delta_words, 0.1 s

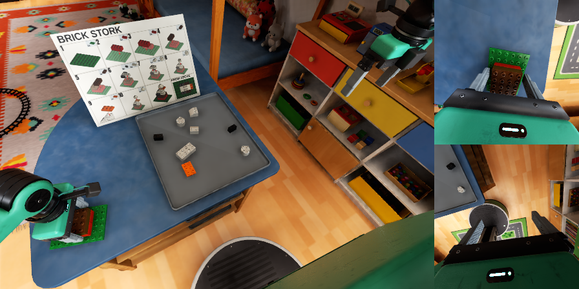R 393 301 400, 0 100 0, 93 0 37, 110. L -313 563 124, 1 100 1, 20 0 -98, 76. Base. Camera 607, 6 83 56, 100 -8 0

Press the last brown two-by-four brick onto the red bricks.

R right 0 L away 1 tipaway 0 B500500500
